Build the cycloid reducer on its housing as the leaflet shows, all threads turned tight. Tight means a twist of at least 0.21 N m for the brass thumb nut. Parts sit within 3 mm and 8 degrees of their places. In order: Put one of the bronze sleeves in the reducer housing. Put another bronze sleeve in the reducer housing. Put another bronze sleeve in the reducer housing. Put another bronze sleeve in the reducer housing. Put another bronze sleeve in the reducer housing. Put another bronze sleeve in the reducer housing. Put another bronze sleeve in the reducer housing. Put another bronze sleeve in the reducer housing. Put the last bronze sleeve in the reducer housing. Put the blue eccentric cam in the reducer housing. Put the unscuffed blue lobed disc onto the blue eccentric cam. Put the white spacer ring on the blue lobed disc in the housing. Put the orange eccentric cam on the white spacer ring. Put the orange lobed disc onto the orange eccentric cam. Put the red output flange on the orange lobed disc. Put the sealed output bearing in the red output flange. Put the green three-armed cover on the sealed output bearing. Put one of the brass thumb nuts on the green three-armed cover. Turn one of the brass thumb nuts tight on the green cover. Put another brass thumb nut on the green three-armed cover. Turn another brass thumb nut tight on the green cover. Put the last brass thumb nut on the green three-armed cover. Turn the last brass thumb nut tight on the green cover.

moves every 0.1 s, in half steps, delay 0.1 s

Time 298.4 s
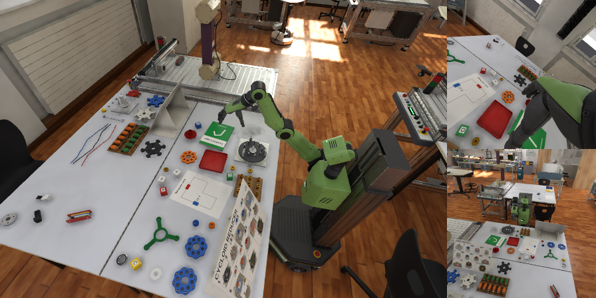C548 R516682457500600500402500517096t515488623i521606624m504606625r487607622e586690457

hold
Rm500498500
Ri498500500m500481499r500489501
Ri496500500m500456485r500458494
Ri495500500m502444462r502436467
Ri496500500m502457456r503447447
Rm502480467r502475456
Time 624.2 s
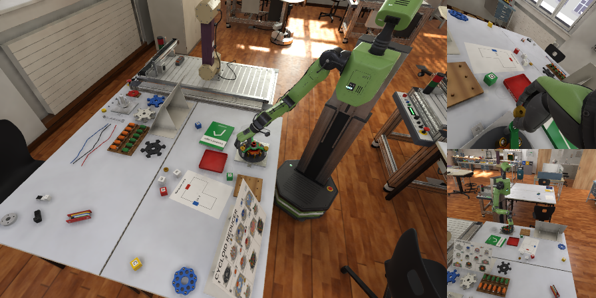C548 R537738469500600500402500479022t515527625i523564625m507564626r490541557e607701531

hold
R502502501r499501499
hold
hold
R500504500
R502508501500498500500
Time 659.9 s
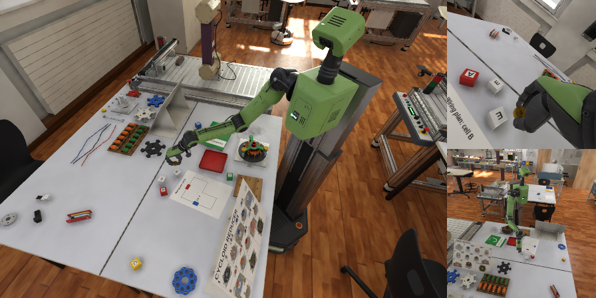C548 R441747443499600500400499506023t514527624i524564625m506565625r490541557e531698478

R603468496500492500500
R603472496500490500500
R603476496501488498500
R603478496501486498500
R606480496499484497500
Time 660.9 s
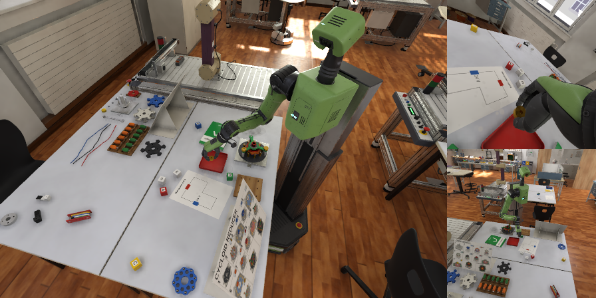C548 R493734443499600501402500480022t514527624i524564625m506565625r490542556e568702500

R526508498
hold
hold
hold
hold
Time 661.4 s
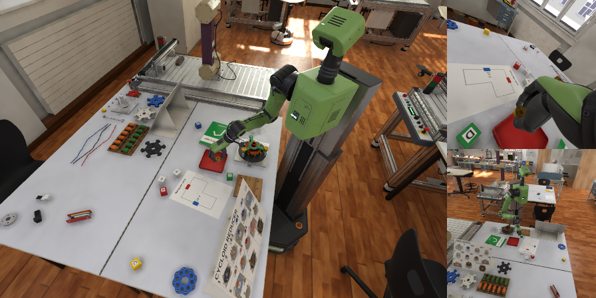C548 R500735443500600500403500474022t514527624i524564625m506565625r490542556e574702502

hold
B494500492
B482500478
R503498502 B468501461
B456502447
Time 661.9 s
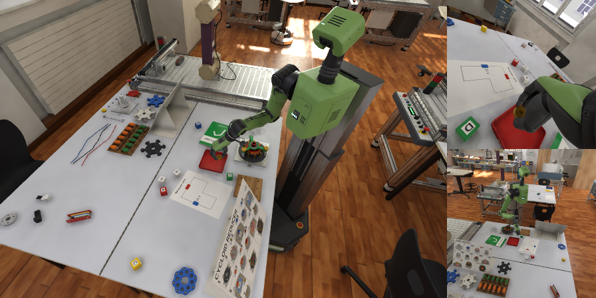C548 R503736449500600500402500478022t514527624i524564625m506565625r490542556e578702505

B447503436
R503498502 B442503430
B441504429
B444503431
B451503440
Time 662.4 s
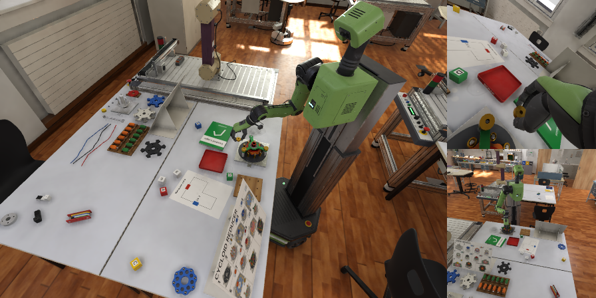C548 R534735487500600500400500502022t514527624i524564625m506565625r490542556e617702522

B461502452
B474501468
B488500487
R493502496
hold
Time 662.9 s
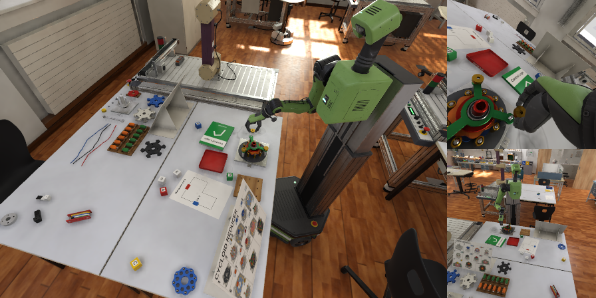C548 R554735503499600500401499514022t514527624i524564625m506565625r490542556e645701529

R497500498
hold
hold
hold
hold
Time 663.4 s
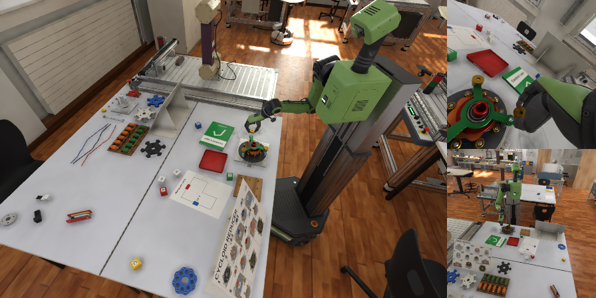C548 R553735503500600500401500514022t514527624i524564625m506565625r490542556e644702528

R501516498500498500500t502511497r500501500
R503530499500494500500
R503524499
R501508498
hold
